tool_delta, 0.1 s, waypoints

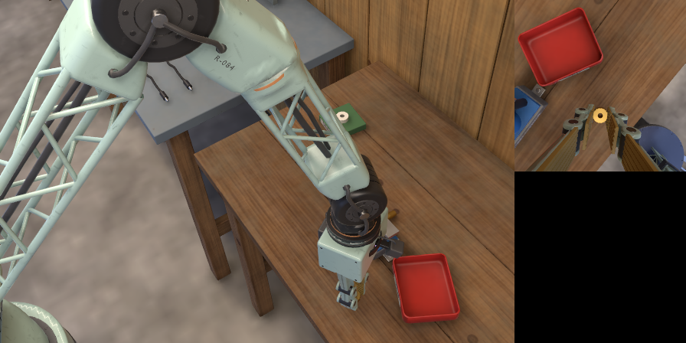R 58 1083 581, 0 100 1, -50 1 -87, 25. Camera 1140, -9 76 64, 99 12 0

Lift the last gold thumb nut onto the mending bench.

R500505532498501514490
